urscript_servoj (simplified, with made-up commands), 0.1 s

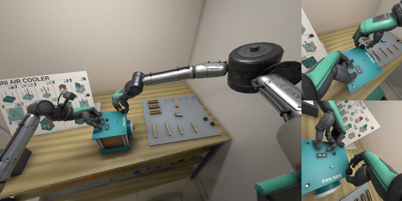R joints 94 25 -112 88 74 -36 31, 527 20 172, 1 -1 -100, 72 69 0, 32, tips 15 23 124, 24 70 125, 6 70 125, -10 41 62, -21 39 58. L joints 22 31 -17 100 63 -79 24, 460 122 166, -36 -53 -77, -93 26 25, 5, tips 15 -32 124, 16 -60 124, 6 -44 74, -10 -40 66, -22 -39 59. Torso joints 371. Base. Head -14 41. Camera 88 -21 615, 72 -18 -67, -23 -97 0
right: servoj([1.6484, 0.4345, -1.9529, 1.5402, 1.2950, -0.6252, 0.5357])
right: rq_move(169)
right: set_thumb([0.015, 0.023, 0.124])
right: set_index([0.024, 0.070, 0.125])
right: set_middle([0.006, 0.070, 0.125])
right: set_ring([-0.010, 0.041, 0.062])
right: set_little([-0.021, 0.039, 0.058])
left: servoj([0.3875, 0.5355, -0.3026, 1.7398, 1.1065, -1.3858, 0.4271])
left: rq_move(241)
left: set_thumb([0.015, -0.032, 0.124])
left: set_index([0.016, -0.060, 0.124])
left: set_middle([0.006, -0.044, 0.074])
left: set_ring([-0.010, -0.040, 0.066])
left: set_little([-0.022, -0.039, 0.059])
set_torso([0.371])
set_base([0.000, 0.000, 0.0000])
set_head([-0.2365, 0.7192])

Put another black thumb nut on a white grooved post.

right: servoj([1.6584, 0.4371, -1.9381, 1.5345, 1.3269, -0.6401, 0.5136])
right: set_index([0.024, 0.071, 0.125])
right: set_middle([0.006, 0.071, 0.125])
right: set_ring([-0.010, 0.041, 0.064])
right: set_little([-0.021, 0.039, 0.059])
left: servoj([0.3843, 0.5288, -0.3205, 1.7091, 1.0915, -1.3846, 0.4174])
left: rq_move(196)
left: set_index([0.009, -0.092, 0.125])
left: set_little([-0.021, -0.039, 0.059])
set_base([0.000, 0.000, -0.0002])
set_head([-0.2348, 0.7188])
